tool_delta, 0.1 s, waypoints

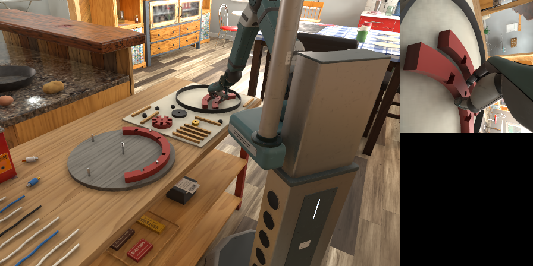R 123 589 1416, 28 84 47, -86 0 50, 11, tips 15 28 124, 15 65 125, 7 44 67. Base. Camera 617, 2 49 87, 100 -5 0

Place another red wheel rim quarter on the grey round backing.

R492500487499500500489t501519494i503483494m500500498 B500500500
